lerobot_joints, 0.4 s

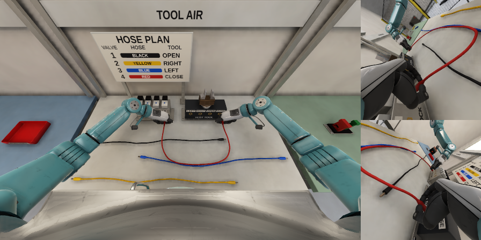R joints 35 37 -37 71 91 -66 -91, 486 -235 57, 21 12 -97, 0 99 12, 2, tips 18 34 106, 18 57 107, 6 45 63. L joints 37 24 -45 77 75 -58 -72, 484 87 57, 21 -12 -97, -1 99 -12, 2, tips 18 -35 106, 19 -58 108, 6 -45 62. Torso joints 410. Base. Head 0 56. Camera 108 0 635, 57 0 -82, 0 -100 0
{"right_j1.pos": 34.7, "right_j2.pos": 37.5, "right_j3.pos": -36.6, "right_j4.pos": 70.8, "right_j5.pos": 91.1, "right_j6.pos": -65.6, "right_j7.pos": -91.5, "right_grip.pos": 2, "right_thumb_x.pos": 17.9, "right_thumb_y.pos": 34.2, "right_thumb_z.pos": 106.3, "right_index_x.pos": 18.5, "right_index_y.pos": 57.3, "right_index_z.pos": 107.2, "right_middle_x.pos": 6.4, "right_middle_y.pos": 45.1, "right_middle_z.pos": 62.8, "left_j1.pos": 36.7, "left_j2.pos": 24.5, "left_j3.pos": -44.6, "left_j4.pos": 77.3, "left_j5.pos": 74.9, "left_j6.pos": -58.2, "left_j7.pos": -71.6, "left_grip.pos": 2, "left_thumb_x.pos": 17.6, "left_thumb_y.pos": -34.8, "left_thumb_z.pos": 106.1, "left_index_x.pos": 19.3, "left_index_y.pos": -57.6, "left_index_z.pos": 107.5, "left_middle_x.pos": 6.5, "left_middle_y.pos": -45.2, "left_middle_z.pos": 61.9, "t1.pos": 410.2, "forward.pos": 0.0, "left.pos": 0.0, "turn_left.pos": 0.0, "pan.pos": 0.0, "tilt.pos": 55.5}

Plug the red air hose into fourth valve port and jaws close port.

{"right_j1.pos": 40.2, "right_j2.pos": 32.5, "right_j3.pos": -37.3, "right_j4.pos": 59.8, "right_j5.pos": 90.8, "right_j6.pos": -67.7, "right_j7.pos": -95.9, "right_grip.pos": 0, "right_thumb_x.pos": 19.0, "right_thumb_y.pos": 42.1, "right_thumb_z.pos": 103.3, "right_index_x.pos": 20.2, "right_index_y.pos": 48.9, "right_index_z.pos": 102.3, "right_middle_x.pos": 6.4, "right_middle_y.pos": 45.1, "right_middle_z.pos": 62.9, "left_j1.pos": 39.5, "left_j2.pos": 21.3, "left_j3.pos": -44.1, "left_j4.pos": 69.5, "left_j5.pos": 75.8, "left_j6.pos": -57.3, "left_j7.pos": -75.7, "left_grip.pos": 0, "left_thumb_x.pos": 18.7, "left_thumb_y.pos": -42.5, "left_thumb_z.pos": 102.8, "left_index_x.pos": 20.4, "left_index_y.pos": -49.5, "left_index_z.pos": 102.6, "left_middle_x.pos": 6.5, "left_middle_y.pos": -45.2, "left_middle_z.pos": 61.8, "t1.pos": 410.3, "forward.pos": -0.1, "left.pos": 0.0, "turn_left.pos": 0.0, "pan.pos": 0.0, "tilt.pos": 55.5}
